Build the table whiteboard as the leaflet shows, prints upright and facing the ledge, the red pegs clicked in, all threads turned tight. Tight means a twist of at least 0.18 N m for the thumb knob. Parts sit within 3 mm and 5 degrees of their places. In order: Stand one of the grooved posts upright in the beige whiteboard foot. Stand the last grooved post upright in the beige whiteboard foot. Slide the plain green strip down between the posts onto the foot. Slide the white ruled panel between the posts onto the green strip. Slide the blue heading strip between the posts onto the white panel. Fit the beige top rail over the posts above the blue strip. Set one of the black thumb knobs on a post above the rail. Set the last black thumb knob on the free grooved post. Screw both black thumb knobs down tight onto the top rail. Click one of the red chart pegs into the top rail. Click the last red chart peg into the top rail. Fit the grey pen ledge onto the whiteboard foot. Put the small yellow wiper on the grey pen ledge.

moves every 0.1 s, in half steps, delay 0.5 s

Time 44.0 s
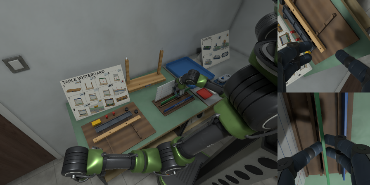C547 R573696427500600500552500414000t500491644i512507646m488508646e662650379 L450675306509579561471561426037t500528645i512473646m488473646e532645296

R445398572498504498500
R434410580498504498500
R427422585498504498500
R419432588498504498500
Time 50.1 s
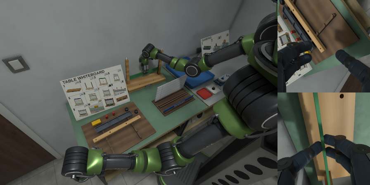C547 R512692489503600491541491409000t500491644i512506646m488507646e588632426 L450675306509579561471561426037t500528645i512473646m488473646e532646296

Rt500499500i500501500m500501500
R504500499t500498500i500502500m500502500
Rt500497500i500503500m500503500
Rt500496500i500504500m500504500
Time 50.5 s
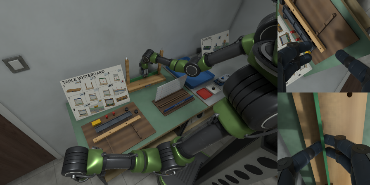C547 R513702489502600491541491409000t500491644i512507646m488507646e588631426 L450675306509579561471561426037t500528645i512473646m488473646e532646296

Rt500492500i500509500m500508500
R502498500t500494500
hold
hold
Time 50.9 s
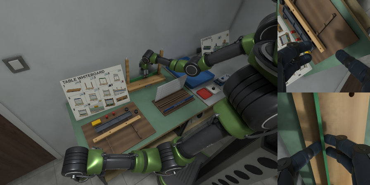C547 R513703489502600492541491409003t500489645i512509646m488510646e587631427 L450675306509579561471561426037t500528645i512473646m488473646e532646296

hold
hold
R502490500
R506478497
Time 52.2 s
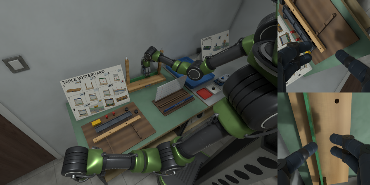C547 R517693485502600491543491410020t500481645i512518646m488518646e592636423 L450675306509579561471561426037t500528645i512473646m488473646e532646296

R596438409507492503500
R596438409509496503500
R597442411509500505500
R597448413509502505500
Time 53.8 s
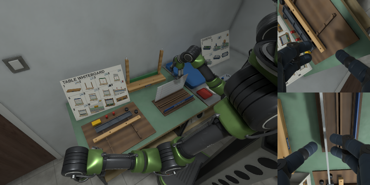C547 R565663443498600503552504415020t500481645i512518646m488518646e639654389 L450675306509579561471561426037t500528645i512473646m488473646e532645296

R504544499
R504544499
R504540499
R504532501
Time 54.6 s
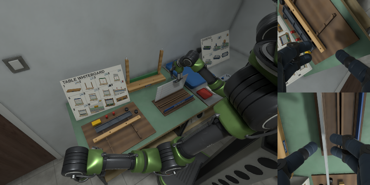C547 R566671442497600504552505415020t500481645i512518646m488518646e643653386 L450675306509579561471561426037t500528645i512473646m488473646e532645296

Rt500503500i500496500m500497500
Rm500496500
Rt500504500i500496500
Rt500504500i500495500m500496500
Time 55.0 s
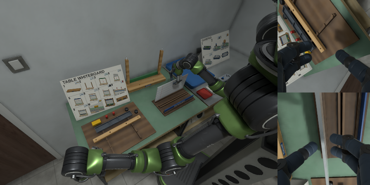C547 R566675443497600504552505415020t500481645i512518646m488518646e645653385 L450675306509579561471561426037t500528645i512473646m488473646e532645296

Rm500496500
Rt500504500i500495500m500496500
Ri500495500m500496500
Rt500504500i500495500m500496500
Rt500504500i500495500m500496500
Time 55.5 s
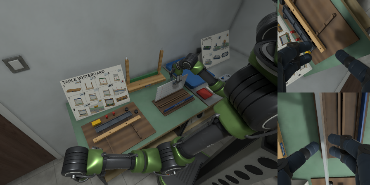C547 R566676443497600504552505415013t500484645i512515646m488515646e646653385 L450675306509579561471561426037t500528645i512473646m488473646e532645296

Rt500499500i500500499m500496500
Rt500503498i500496498m500497499
Rt500512494i500490495m500492496
Rt500521490i500484493m500486493
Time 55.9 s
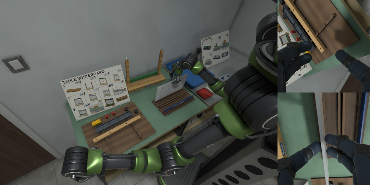C547 R566676443497600504552505415005t500488645i512510647m488511646e646653385 L450675306509579561471561426037t500528645i512473646m488473646e532645296

Rt500522488i500483492m500484492
Ri500483492
R502492500t500520489
R502484500m500484492
R502468500
R502454500
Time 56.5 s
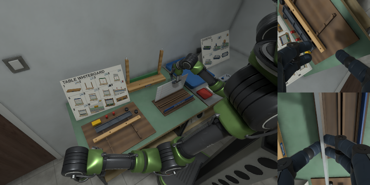C547 R566676443497600504552505415000t500490644i512507646m488507646e646653385 L450675306509579561471561426037t500528645i512473646m488473646e532645296

R502448502
R504452499
R504466499
hold
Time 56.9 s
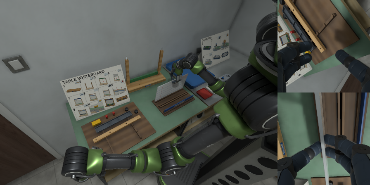C547 R566674442497600504552505415000t500491644i512507646m488507646e645653385 L450675306509579561471561426037t500528645i512473646m488473646e532645296

hold
hold
hold
R493490509 L505490515502504502500
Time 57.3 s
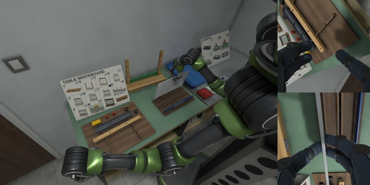C547 R566667443497600504552505415000t500491644i512507646m488507646e642653387 L450675306509579561471561426037t500528645i512473646m488473646e532645296

R483478521498500502500 L506482534505508505500
R466460540497498505500 L509468563510514509500
R453444559495498505500 L509458590512520512500
R441432571493498507500 L511448614517526515500
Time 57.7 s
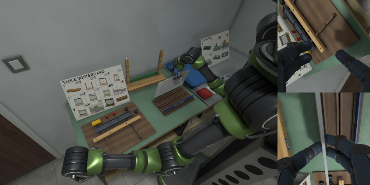C547 R566665442497600504552505415000t500491644i512507646m488507646e641654387 L450675306509579561471561426037t500528645i512473646m488473646e532645296

R436424578493498507500 L512444624517528517500
R434420580491498508500 L513440628519530517500
R436418580491496508500 L513440628519530517500
R438414577491498510500 L513438628521530517500
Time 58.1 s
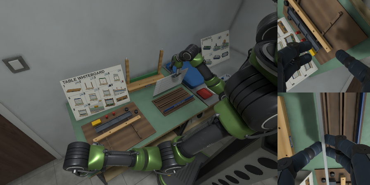C547 R562662446496600503553504415000t500491644i512507646m488507646e637654390 L451672312510577563466562429037t500528645i512473646m488473646e533646297

R439410573491498510500 L513440630521530519500
R438404565491498508500 L513440630521530519500
R438400555493500505500 L513440630519530519500
R434396543494500503500 L513440628519530517500
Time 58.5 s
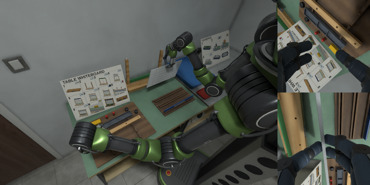C547 R551650459492600498553502415000t500491644i512507646m488507646e619651403 L452663333514572568449564442037t500528645i512473646m488473646e533646302

R432394532494502501500t500519490m500483491 L513440628519530517500
R427392524 L513440628521530517500
R424392521498504498500 L511440628521530517500
R425394523501506494500 L511440628521530517500
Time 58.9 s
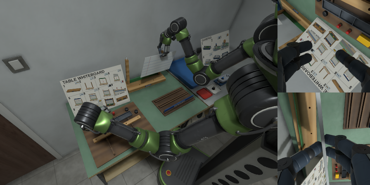C547 R540635471488599492555500416000t500491644i512507646m488507646e604643419 L454653355519566573434563460037t500528645i512473646m488473646e531645308

R427396526503508491500 L511440628519530519500
R435408535504510487500 L513438628519530519500
R449424545505512483500 L513440628519528519500
R469456548507512483500 L512442624519528517500
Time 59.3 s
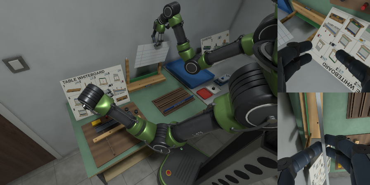C547 R528618477488599489554497416000t500491644i512507646m488507646e589630431 L456643377526560575422559479037t500528645i512473646m488473646e528642314

R487484543508512485500 L511446616519526515500
R499504531506508489500 L511454593516522512500
R503512516 L509466567512516510500
L506480537
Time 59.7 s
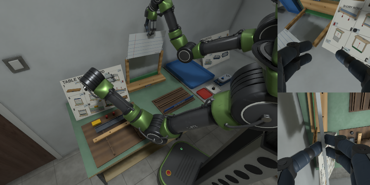C547 R516602482494599490550495413000t500491644i512507646m488507646e575613437 L458633398534555576415552500037t500528645i512473646m488473646e523638323

hold
L503494504
R504498497
hold
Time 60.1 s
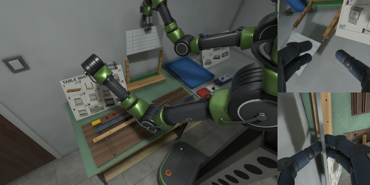C547 R513599489502600494544493410000t500491644i512507646m488507646e569603439 L459625417541551576412544518037t500528645i512473646m488473646e518632332

hold
hold
hold
R504496497 L501500496
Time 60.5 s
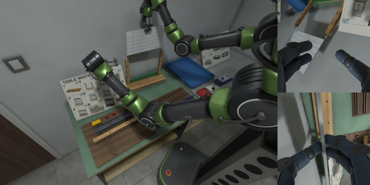C547 R513600489503600494544494410000t500491644i512507646m488507646e570603439 L460623420542550576412542521037t500528645i512473646m488473646e517630334

hold
hold
R502496498
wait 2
R504496497498500498500
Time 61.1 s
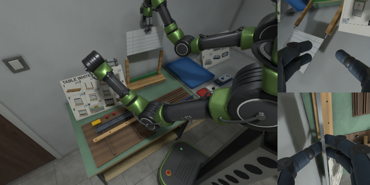C547 R513601489502600494544494410000t500491644i512507646m488507646e570604439 L459623420541550576412542521037t500528645i512473646m488473646e517630335

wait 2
R502498500498500498500
hold
R502496500498500500500
R504496497
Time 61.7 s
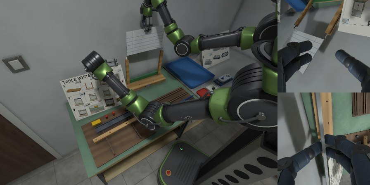C547 R513600489503600494544493410000t500491644i512507646m488507646e570603439 L459623420541550576412542521037t500528645i512473646m488473646e517630334

hold
hold
hold
R502500498
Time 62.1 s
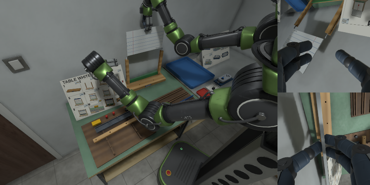C547 R513600489504600493543492410000t500491644i512507646m488507646e569602440 L459623420541550576412542521037t500528645i512473646m488473646e517630334

R502502500t500518491i500482491m500482490
R502506500
R504512499
R504522497
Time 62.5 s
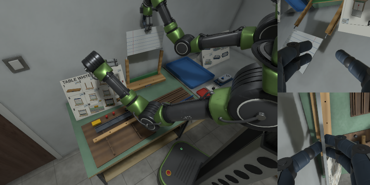C547 R513600489503600492543491410000t500491644i512507646m488507646e569603440 L459623420541550576412542521037t500528645i512473646m488473646e517630334

R504532497
R502532498
R502528500
R502520500
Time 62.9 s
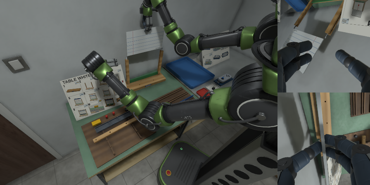C547 R513601489503600492544491410000t500491644i512507646m488507646e570603440 L459623420541550576412542521037t500528645i512473646m488473646e517630334

R504516497
R504508497
hold
hold
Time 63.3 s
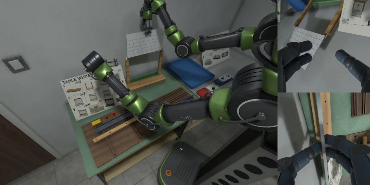C547 R513606489504600492543491410000t500491644i512507646m488507646e571606439 L459623420541550576412542521037t500528645i512473646m488473646e517630334

R502510500
R502528500
R502552498
R502568498
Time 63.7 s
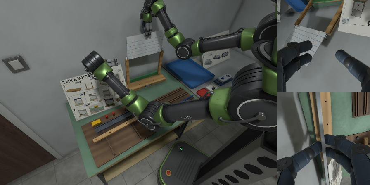C547 R513609489504600492544491410000t500491644i512507646m488507646e572608438 L459623420541550576412542521037t500528645i512473646m488473646e517630334

R502578498
R502582498
R502584498502500500500
R502584498
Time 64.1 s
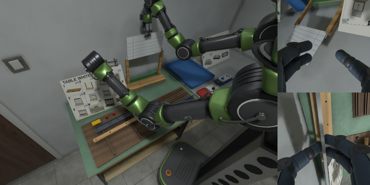C547 R513611489503600492544492410000t500491644i512507646m488507646e572609438 L459623420541550576412542521037t500528645i512473646m488473646e517630334

R502584498
R502582498
R502582498500500498500
R502584498
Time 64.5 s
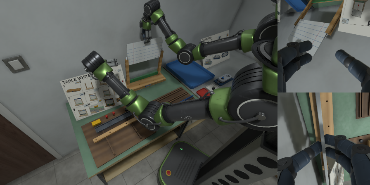C547 R513623489504600492544491410000t500491644i512507646m488507646e576616435 L459623420541550576412542521037t500528645i512473646m488473646e517630334

R502582498
R502580498
R502568498
R502556498
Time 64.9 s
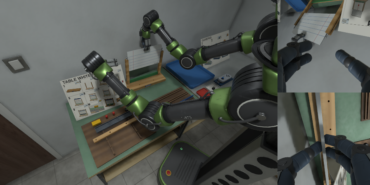C547 R513638489504600493543492410000t500491644i512507646m488507646e580622432 L459623420541550576412542521037t500528645i512473646m488473646e517630334

R502536500
R502522500t500514494i500487494m500486493
R502510500t500505498i500495498m500495498
Rt500499500i500501500m500501500
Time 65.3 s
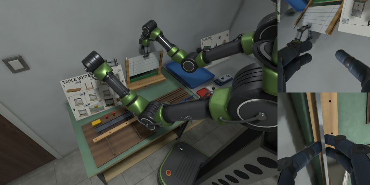C547 R513652489505600492543491410000t500491644i512507646m488507646e583626429 L459623420541550576412542520037t500528645i512473646m488473646e517630334

R504500497t500498500i500502500m500502500
Rt500497500i500503500m500503500
Rt500496500i500504500m500504500
Rt500492500i500509500m500508500
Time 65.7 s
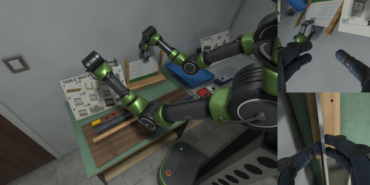C547 R513660489505600492543491410000t500491644i512507646m488507646e585628428 L459623420541550576412542521037t500528645i512473646m488473646e517630334

Rt500494500i500507500
Rt500496501
Ri500502500
hold
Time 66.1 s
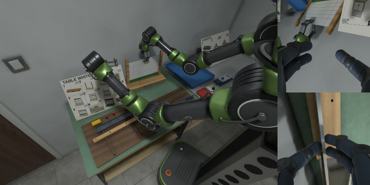C547 R513661489505600493543491410004t500488645i512509647m488510646e585628428 L459623420541550576412542521037t500528645i512473646m488473646e517630334

hold
R502488500 L497506484498498500500
R502476498 L493516469494494501500
R507458493500498502500 L482534442488488502500
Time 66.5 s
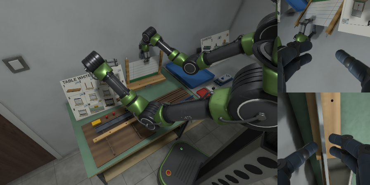C547 R513661489505600492543491410018t500481645i512517647m488517646e585628428 L459623420541550576412542521037t500528645i512473646m488473646e517630334

R517448483501494504500 L472546419482482503500
R537454465503488508500 L465558400478480502500
R557474450504484512500 L464564391476478502500
R575510437502482512500 L461568387474476502500
R585542429502484510500 L461570387474476502500
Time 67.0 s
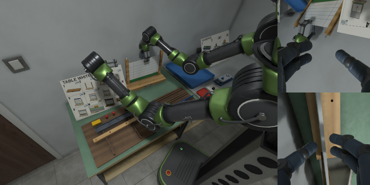C547 R513660489505600492543491410019t500481646i512518647m488517646e585628428 L459625418541551576411542519037t500528645i512473646m488473646e517630333

R588566422501488508500 L461570387474476502500
R587574416501490506500 L461570387474476504500
R583574411 L461570387472476505500
R582568405502496502500 L461568389472476505500
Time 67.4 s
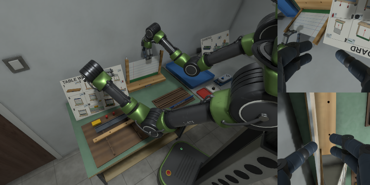C547 R517653485501600494548494413019t500481646i512518647m488517646e588632426 L453634404532559574410543505037t500528645i512473646m488473646e519634327

R581560399 L461568389474476502500
R582554395 L459568389474476502500
R582548393502500498500 L462568393474478502500
R584544393502502498500 L465564398476480504500
